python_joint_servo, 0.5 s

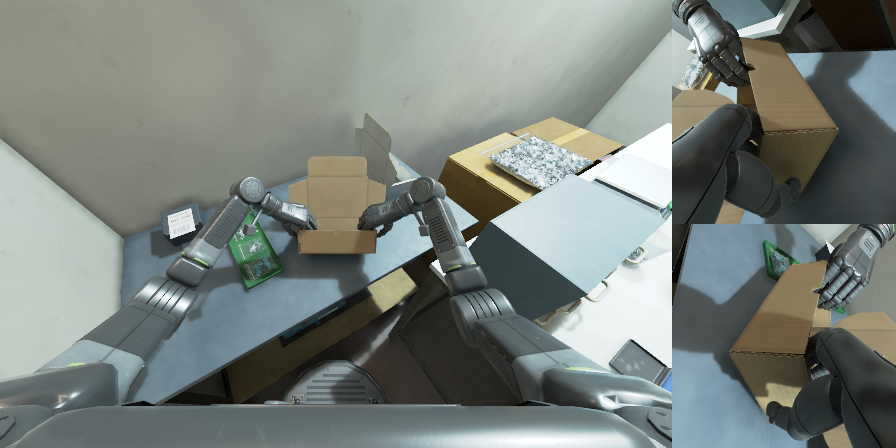R joints 35 13 -15 75 58 -91 -76, 509 -120 85, 11 7 -99, -2 100 6, 23, tips 15 28 124, 21 66 125, 4 67 125, -12 68 122, -28 70 109. L joints 40 22 -32 75 72 -80 -70, 508 111 86, 11 -7 -99, 2 100 -7, 23, tips 14 -28 123, 20 -66 125, 4 -67 125, -13 -67 121, -28 -70 109. Torso joints 396. Base. Head 0 50. Camera 69 0 664, 64 0 -77, 0 -100 0
right.servo_j([0.615, 0.219, -0.267, 1.307, 1.019, -1.584, -1.318])
right.gripper.move(0.023)
right.move_thumb(0.015, 0.028, 0.124)
right.move_index(0.021, 0.066, 0.125)
right.move_middle(0.004, 0.067, 0.125)
right.move_ring(-0.012, 0.068, 0.122)
right.move_little(-0.028, 0.070, 0.109)
left.servo_j([0.700, 0.380, -0.565, 1.304, 1.262, -1.397, -1.223])
left.gripper.move(0.023)
left.move_thumb(0.014, -0.028, 0.123)
left.move_index(0.020, -0.066, 0.125)
left.move_middle(0.004, -0.067, 0.125)
left.move_ring(-0.013, -0.067, 0.121)
left.move_little(-0.028, -0.070, 0.109)
torso.move(0.396)
base.move(0.000, 0.000, 0.000)
head.move(0.000, 0.872)

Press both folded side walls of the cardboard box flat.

right.servo_j([0.639, 0.235, -0.272, 1.252, 1.018, -1.619, -1.292])
right.gripper.move(0.029)
right.move_thumb(0.015, 0.025, 0.124)
right.move_index(0.021, 0.068, 0.125)
right.move_middle(0.004, 0.068, 0.125)
right.move_ring(-0.012, 0.070, 0.122)
right.move_little(-0.027, 0.072, 0.109)
left.servo_j([0.725, 0.387, -0.573, 1.243, 1.269, -1.445, -1.209])
left.gripper.move(0.028)
left.move_thumb(0.015, -0.025, 0.124)
left.move_index(0.021, -0.068, 0.125)
left.move_middle(0.004, -0.069, 0.125)
left.move_ring(-0.013, -0.069, 0.122)
left.move_little(-0.028, -0.072, 0.109)
